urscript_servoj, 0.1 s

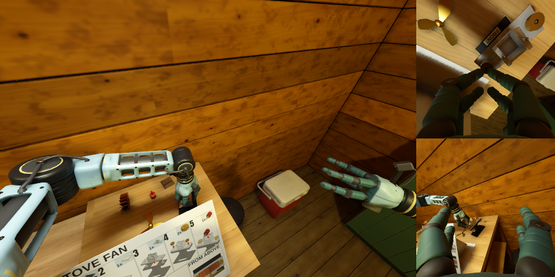R joints -15 35 38 112 -62 73 -131, 438 -328 370, 60 80 -7, 73 -58 -37, 112, tips 19 -66 131, 19 66 131, -19 66 131, -19 -66 131. L joints 79 34 -98 99 -101 78 36, 452 107 150, -1 1 -100, 86 -51 -1, 5, tips 19 11 131, 19 -11 131, -19 -11 131, -19 11 131. Torso joints 851. Base. Camera 139 5 713, 78 5 -62, 7 -100 0
servoj([-0.2606, 0.6077, 0.6626, 1.9587, -1.0781, 1.2798, -2.2801]) # right
rq_move(0) # right
set_thumb([0.019, -0.066, 0.131]) # right
set_index([0.019, 0.066, 0.131]) # right
set_middle([-0.019, 0.066, 0.131]) # right
set_ring([-0.019, -0.066, 0.131]) # right
servoj([1.3837, 0.5977, -1.7064, 1.7279, -1.7623, 1.3655, 0.6270]) # left
rq_move(243) # left
set_thumb([0.019, 0.011, 0.131]) # left
set_index([0.019, -0.011, 0.131]) # left
set_middle([-0.019, -0.011, 0.131]) # left
set_ring([-0.019, 0.011, 0.131]) # left
set_torso([0.851])
set_base([0.000, 0.000, 0.0000])

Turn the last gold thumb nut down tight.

servoj([1.3529, 0.5785, -1.6901, 1.6878, -1.7853, 1.3535, 0.9217]) # left
rq_move(241) # left
set_index([0.019, -0.010, 0.131]) # left
